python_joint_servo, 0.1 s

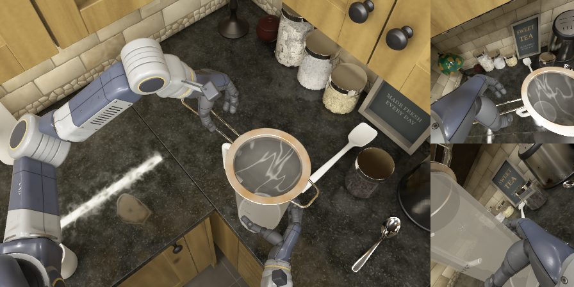R joints 7 27 -56 69 41 3 70, 564 159 1018, 17 98 -4, 99 -17 0, 96, tips 15 -21 119, 21 110 122, 4 110 123, -13 107 121, -28 103 103. L joints 59 90 -54 86 74 -93 43, 546 316 1251, 0 -26 -97, -96 -28 8, 46, tips 15 -16 124, 24 -77 126, 6 -77 125, -10 -41 66, -21 -39 59. Torso joints 673. Camera 290 -41 1913, 27 41 -87, 79 -61 -4
right.servo_j([0.121, 0.477, -0.985, 1.200, 0.710, 0.055, 1.230])
right.gripper.move(0.096)
right.move_thumb(0.015, -0.021, 0.119)
right.move_index(0.021, 0.110, 0.122)
right.move_middle(0.004, 0.110, 0.123)
right.move_ring(-0.013, 0.107, 0.121)
right.move_little(-0.028, 0.103, 0.103)
left.servo_j([1.026, 1.564, -0.938, 1.505, 1.293, -1.619, 0.757])
left.gripper.move(0.046)
left.move_thumb(0.015, -0.016, 0.124)
left.move_index(0.024, -0.077, 0.126)
left.move_middle(0.006, -0.077, 0.125)
left.move_ring(-0.010, -0.041, 0.066)
left.move_little(-0.021, -0.039, 0.059)
torso.move(0.673)

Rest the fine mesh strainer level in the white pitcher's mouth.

right.servo_j([0.122, 0.477, -0.988, 1.198, 0.710, 0.058, 1.231])
right.move_thumb(0.015, -0.020, 0.119)
right.move_index(0.021, 0.109, 0.122)
right.move_middle(0.004, 0.109, 0.123)
right.move_ring(-0.013, 0.106, 0.121)
right.move_little(-0.028, 0.103, 0.104)
left.servo_j([1.074, 1.560, -0.936, 1.565, 1.319, -1.628, 0.776])
torso.move(0.674)
